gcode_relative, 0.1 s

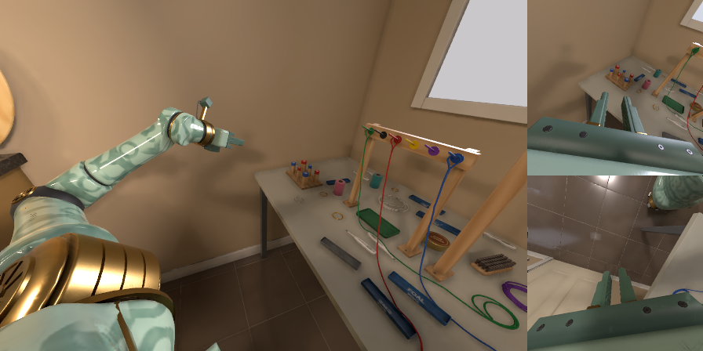R 396 -582 220, 0 -1 -100, -15 99 -1, 15. L 469 553 347, 89 16 -42, 17 -99 -1, 24. Base. Head 48 30. Camera 148 66 544, 58 64 -50, 74 -67 0

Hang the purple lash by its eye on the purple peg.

M100 (base) 12.0 0.2 1.4
